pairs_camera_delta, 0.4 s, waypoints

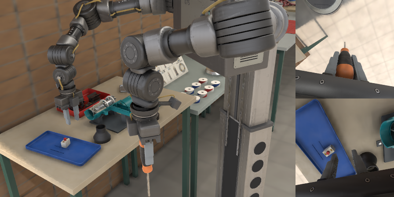R -319 89 1420, 5 90 44, 64 -36 68, 35. L -1 149 873, 5 89 45, 23 43 -87, 29. Base. Camera 791, -4 -90 -44

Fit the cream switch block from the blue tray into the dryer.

R: position x=-31 y=+35 z=-37 rotation rx=-1.0 ry=-19.9 rz=-9.6 | L: position x=+0 y=+0 z=+0 rotation rx=+0.1 ry=+0.0 rz=+0.0 grip=-29 | base forward=+0 left=+0 turn_left=+0.0
